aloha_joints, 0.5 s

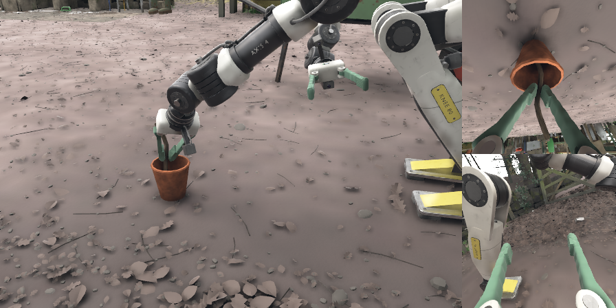R joints 79 29 -103 80 -6 42 -149, 344 38 287, -26 96 -7, 95 25 -18, 124. L joints 74 -1 10 31 -23 -32 -52, 770 191 115, 43 -35 -83, 82 54 20, 10. Torso joints 22. Camera 347 1045 563, 25 -87 -43, -96 -27 -1
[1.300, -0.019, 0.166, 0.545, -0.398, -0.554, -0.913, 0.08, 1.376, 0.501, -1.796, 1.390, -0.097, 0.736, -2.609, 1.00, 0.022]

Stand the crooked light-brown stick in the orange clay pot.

[1.330, -0.014, 0.167, 0.476, -0.390, -0.515, -0.930, 0.00, 1.376, 0.501, -1.796, 1.390, -0.097, 0.737, -2.609, 1.00, 0.022]
